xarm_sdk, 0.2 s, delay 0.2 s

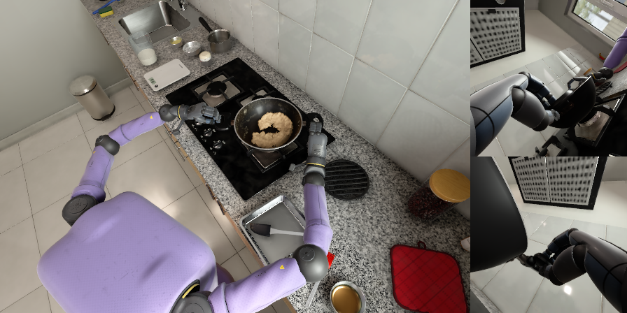R 807 -240 124, 90 34 -26, 24 10 97, 7, tips 17 29 105, 26 51 106, 7 51 106. L 662 104 127, 40 -71 -57, -25 51 -82, 8, tips 17 -25 105, 26 -49 106, 7 -49 106. Camera 201 -420 891, 39 39 -83, 57 -81 -12
right.set_servo_cartesian([806.6, -239.8, 124.0, 105.0, 0.5, 111.0])
right.set_gripper_position(70)
right.move_thumb(17.1, 29.0, 105.1)
right.move_index(26.3, 51.4, 105.8)
right.move_middle(7.2, 51.4, 105.8)
left.set_servo_cartesian([662.1, 104.1, 127.0, -125.0, 1.4, -151.6])
left.set_gripper_position(85)
left.move_thumb(17.3, -25.3, 105.1)
left.move_index(26.3, -49.1, 106.0)
left.move_middle(7.2, -49.2, 106.0)

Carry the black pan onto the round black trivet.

right.set_servo_cartesian([805.6, -244.3, 148.0, 103.2, 0.7, 110.7])
right.set_gripper_position(0)
right.move_thumb(21.1, 61.4, 86.9)
right.move_index(26.3, 28.8, 92.3)
right.move_middle(7.2, 38.8, 100.3)
left.set_servo_cartesian([660.8, 100.0, 150.6, -125.2, 9.0, -151.8])
left.set_gripper_position(0)
left.move_thumb(19.2, -59.3, 88.2)
left.move_index(26.3, -25.0, 90.0)
left.move_middle(7.2, -38.1, 101.4)
